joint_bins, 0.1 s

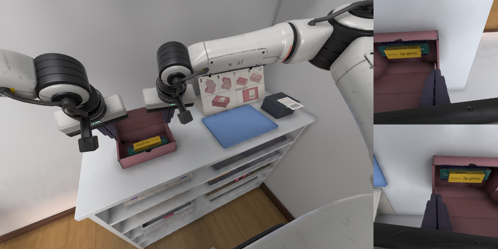R joints 113 32 -106 110 -101 74 84, 529 -109 131, 48 1 -88, 7 100 5, 1. L joints 132 16 -127 107 -86 56 93, 524 71 131, 48 2 -88, -12 99 -4, 1. Torso joints 274. Base. Head -22 42. Camera 147 -32 450, 69 -28 -67, -37 -93 0

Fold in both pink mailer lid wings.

124 129 118 149 89 132 158 0 122 122 126 147 85 142 173 0 128 128 128 128 128 128
